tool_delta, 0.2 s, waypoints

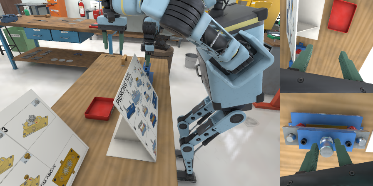R 65 392 940, 0 100 0, 17 0 -99, 34. L -105 219 683, 1 100 0, -99 1 12, 57. Base. Camera 1380, 3 56 83, 100 -5 0

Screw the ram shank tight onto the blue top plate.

R501500501500500534466 L500500500500501500500 B500500500
